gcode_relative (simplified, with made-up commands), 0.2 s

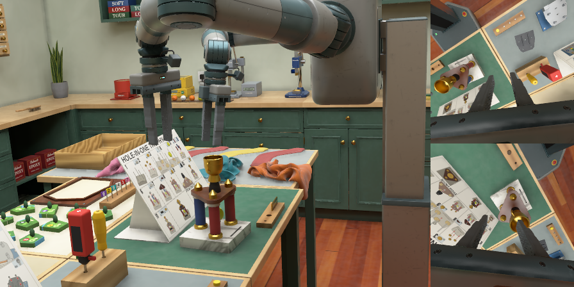R 435 73 300, 10 10 -99, -70 71 0, 70. L 461 361 368, 0 0 -100, 36 93 0, 39. Base. Camera -126 1547 642, 34 -91 -22, -94 -34 -6

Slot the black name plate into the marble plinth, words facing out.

T1 G91 G1 X2.4 Y-43.9 Z-23.2 A5.1 B-4.1 C7.9 S70.3
T2 G91 G1 X0.2 Y-0.4 Z0.0
